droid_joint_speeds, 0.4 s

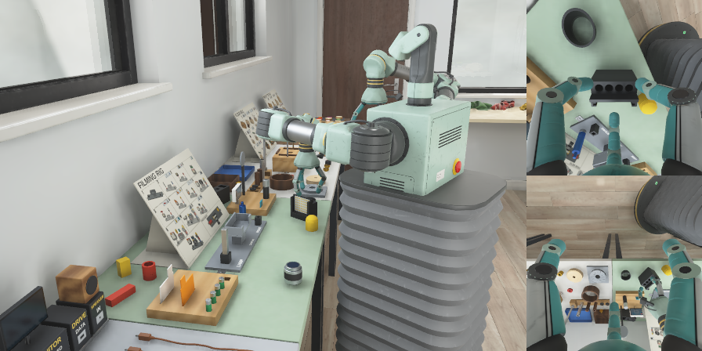R joints 114 71 -86 118 -124 139 88, 366 -371 318, 0 0 -100, 0 100 0, 142, tips 0 -82 147, 71 41 147, -71 41 147. L joints 92 -4 -103 78 -113 93 -98, 478 -103 110, 0 0 -100, -88 -47 0, 69, tips 0 43 146, 37 -21 147, -37 -21 147. Torso joints 432. Base. Camera -498 1171 670, 65 -70 -30, -73 -68 -2

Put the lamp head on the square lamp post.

[0.02, 0.00, 0.00, -0.01, 0.00, 0.02, -0.02, 0.00, 0.000, 0.000, 0.000, 0.000, 0.000, 0.000, 0.000, 0.000, 0.000, -0.16, -0.01, -0.03, -0.05, -0.12, -0.07, 0.02, 0.51, 0.000, 0.000, 0.000, 0.000, 0.000, 0.000, 0.000, 0.000, 0.000, -0.006, 0.000, 0.000, 0.000]
